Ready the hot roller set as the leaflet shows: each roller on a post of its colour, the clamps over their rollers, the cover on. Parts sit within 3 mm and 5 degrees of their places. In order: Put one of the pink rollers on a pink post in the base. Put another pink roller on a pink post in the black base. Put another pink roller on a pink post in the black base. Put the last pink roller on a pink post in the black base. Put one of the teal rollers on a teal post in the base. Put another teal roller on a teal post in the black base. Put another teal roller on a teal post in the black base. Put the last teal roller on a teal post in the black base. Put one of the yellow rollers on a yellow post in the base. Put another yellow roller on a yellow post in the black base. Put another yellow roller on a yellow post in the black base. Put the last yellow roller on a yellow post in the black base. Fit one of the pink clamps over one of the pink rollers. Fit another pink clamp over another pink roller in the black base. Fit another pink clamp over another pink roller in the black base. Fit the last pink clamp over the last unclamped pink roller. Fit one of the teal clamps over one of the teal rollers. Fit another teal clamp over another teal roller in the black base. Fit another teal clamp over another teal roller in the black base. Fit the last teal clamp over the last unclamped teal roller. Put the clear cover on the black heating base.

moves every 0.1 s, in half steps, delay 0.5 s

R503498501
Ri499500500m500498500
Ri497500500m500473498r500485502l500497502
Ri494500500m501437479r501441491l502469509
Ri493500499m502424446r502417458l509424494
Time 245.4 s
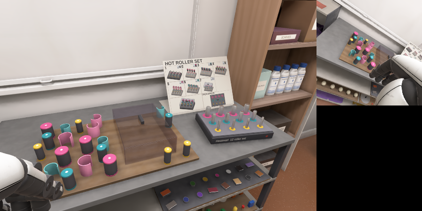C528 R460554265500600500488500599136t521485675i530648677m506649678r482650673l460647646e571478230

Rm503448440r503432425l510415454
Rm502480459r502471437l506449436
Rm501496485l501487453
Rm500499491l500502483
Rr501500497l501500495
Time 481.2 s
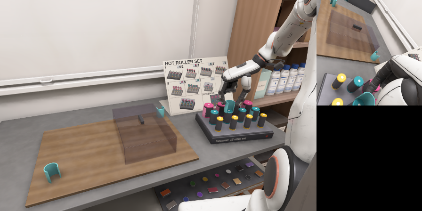C528 R585597441501600500404501527020t522538676i522594678m509564589r486560580l469559572e583492349

R499502498
hold
hold
Rt500506499i501494499
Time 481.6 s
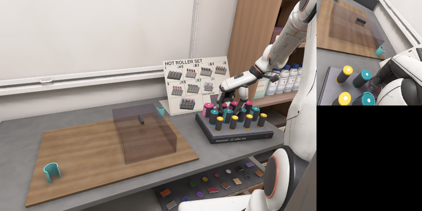C528 R585609441501600500404501526020t521538676i522594678m509564589r486561579l469559572e585495353

Rt500499500i500499500
Ri500501500
Rt500499500i500502500
Rt500498500i500502500
hold
Ri500501500
Ri500502500m500498506r500497504l500499502
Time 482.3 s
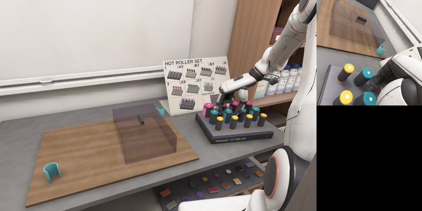C528 R585610441501600501404501527022t521536676i522595678m509564589r486561579l469559572e585495353

R499488498m500499508r500497508l501497507
R499470498m500500508r500498506l501498505
R491448493t500498500i499502500m500499508r500502507l501498508
R475430486m500499507r500500507
R444436472498506501500i500501500m500499505r500499506l501499505
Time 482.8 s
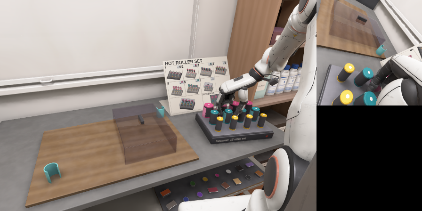C528 R585610441501600500404501526025t521534676i522598678m509564590r486560579l469559572e585495353

R411462457498514501500m500500503
R387486445498522501500l501500502
R381494441501530502500r500500501
R381496441501536502500
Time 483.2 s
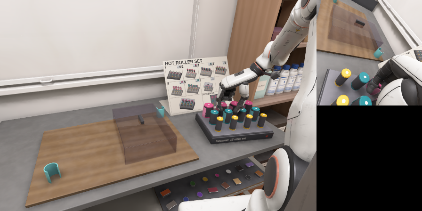C528 R584603440501600501404501527027t521533676i521601678m509562601r486559589l469556580e584493351

R383496440501538502500
R383496442501540502500
R388498443501540502500
R400498451503534501500
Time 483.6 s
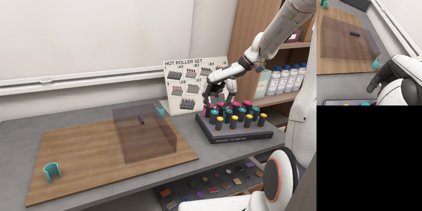C528 R563596431501600499408501539028t521532676i522601678m509562605r486557593l470555584e574484337

R418498461503526503500
R434496468501522504500
R442498471501520502500
R444498472501518502500
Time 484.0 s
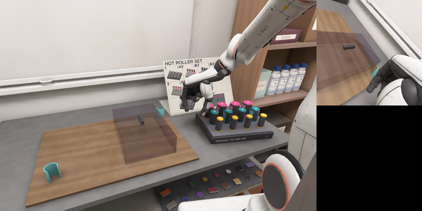C528 R537596418501600499423502564028t521532676i522601678m509562605r486557594l470555585e566478317

R452498476501516502500
R458496480501514502500
R460498479501514502500
R460498479500514500500
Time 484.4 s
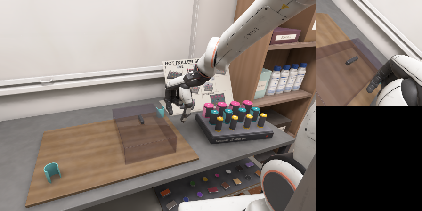C528 R520596410501600499438501579028t521532676i522601678m509562605r486557594l470555585e565477304

R460498479498512501500
R458498480499512503500
R457500478501514502500
R457500478500516500500
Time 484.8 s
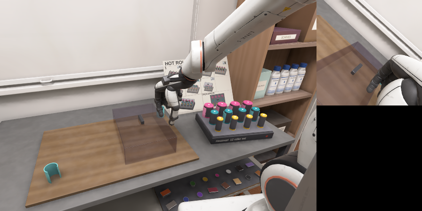C528 R510596406500600500448500586028t521532676i522601678m509562605r486557594l470555585e566477300

R457500478500516500500
R455500479500516500500
R452500476498516501500
R431500467498522501500
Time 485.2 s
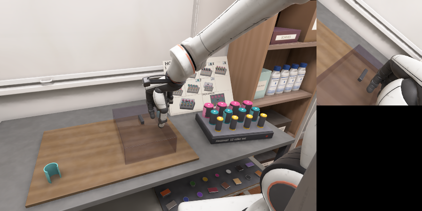C528 R500596401500600500457500590028t521532676i522601678m509562605r486557594l470555585e567477300

R410500456500532500500
R392498449500536500500
R387500445500538500500
R381502443498540501500
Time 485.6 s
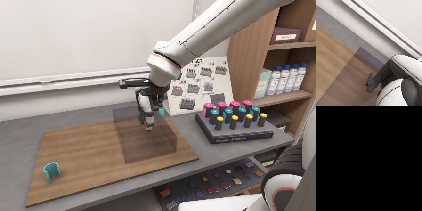C528 R490596397501600500469500595028t521532676i522601678m509562605r486557594l470555585e566477303

R383502442498540501500
R381502443498540501500
R381502443497538499500
R384506444496534500500
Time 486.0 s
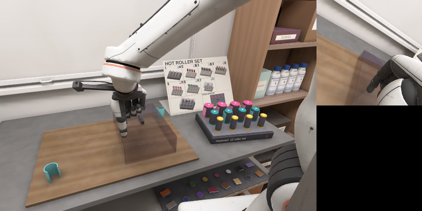C528 R470595387500600500493500600028t521532676i522601678m509562605r486557594l470555585e556478309

R387510445496528501500
R405524453498520501500
R428538464498510501500
R458544480497504503500
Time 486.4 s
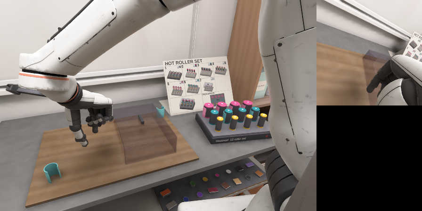C528 R443595375500600501524499597028t521532676i522601678m509562605r486557594l470555585e532484314

R484538493
R500522500
R503508501
R501500502498500501500
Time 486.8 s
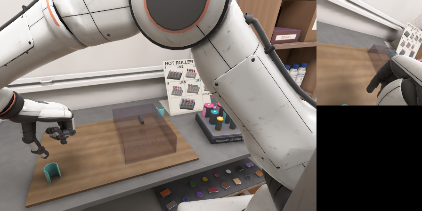C528 R421599364501600501543498590028t521532676i522601678m509562605r486557594l470555585e508499314

hold
hold
hold
hold
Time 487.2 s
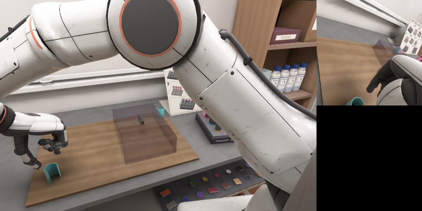C528 R416606362500600500544500590028t521532676i522601678m509562605r486557594l470555585e501505314

R504498500
R505498502
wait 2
R500518500
R499536498
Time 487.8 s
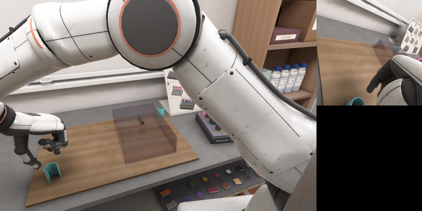C528 R416606363500600500544500590028t521532676i522601678m509562605r486557594l470555585e501505314

R500542500
R502538499
R502532499
R502524499
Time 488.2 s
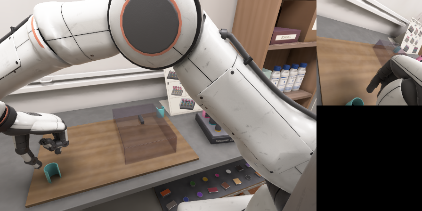C528 R417606363500600500544500590028t521532676i522601678m509562605r486557594l470555585e502505314

R502512499
hold
hold
Rt501502501i500497500
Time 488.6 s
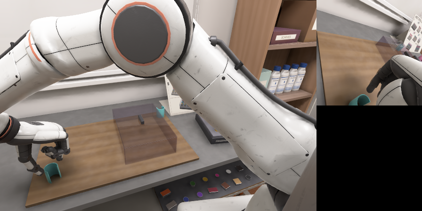C528 R416614363500600500544500590028t521532676i522601678m509562605r486557594l470555585e499508315

Rt501504501i500495500
Rt500504500i499495500
Rt500506500i500494500
Rt500505500i500494500
Rt500502499i500497499
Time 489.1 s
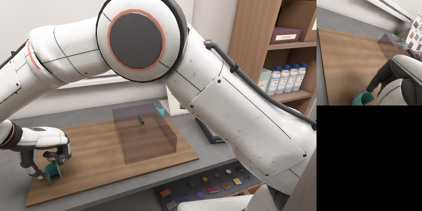C528 R416618363500600500544500590028t521532676i522601678m509562605r486557594l470555585e498509315

Rt501506498i501493498m500500498r500500498l500501498
Rt501512497i502489497m500499495r500500496l501500496
Rt501513497i502488497r500500496l501501496
Rt501513497i501488497m500500495r500500496l501501496
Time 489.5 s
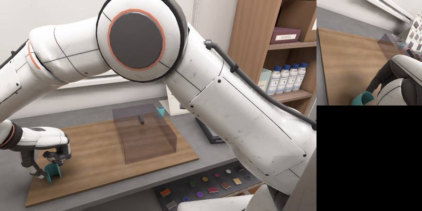C528 R416618363500600500544500590021t521536677i521596678m509562605r486557594l470555585e498509315

Rm500500495r500500496l501501496
Rr500500496
Rm500500496r500501496l500501497
R503494501m500500496r500501496l500501497
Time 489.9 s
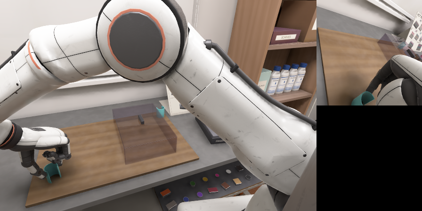C528 R416618363500600500544500590020t522537676i522595678m509562603r486557592l470556583e498509315

R503478501m500500496r499501496l500501497
R502456499m500501497r499501496l500501497
R502428499
R504406500m500502498r500502498l500501498
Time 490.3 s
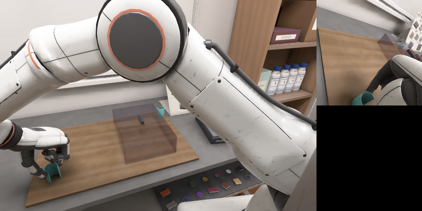C528 R416618363500600500544500590019t521538676i522595678m510561596r486557586l471557578e498509315

R524394512
R551398525500504500500
R588428543500508500500r499502499
R611468554499512498500
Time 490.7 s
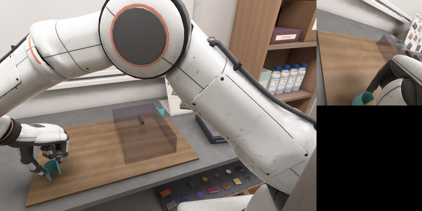C528 R416613363500600500544500590019t521538676i521595678m510562591r486558582l470558574e499507314

R622490560499516498500
R624496561501518497500
R627500562501518497500
R627500562501518497500
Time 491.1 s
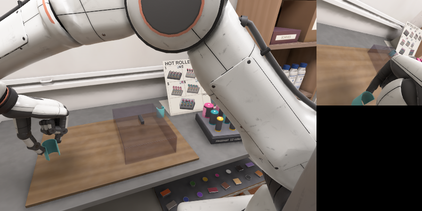C528 R421592366499600500545500589020t521538676i521595678m510564589r486560580l469559572e509498314

R624498561501518497500
R627498562501520497500
R624500561501518497500
R627500562501518497500
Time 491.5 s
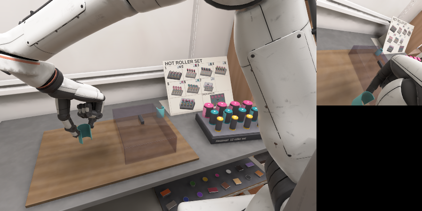C528 R446588378499600500554501584020t521538676i521595678m510564589r485561579l469559572e525488316

R627500562501518497500
R627500562503520497500
R624500561502520495500
R627498562500518496500
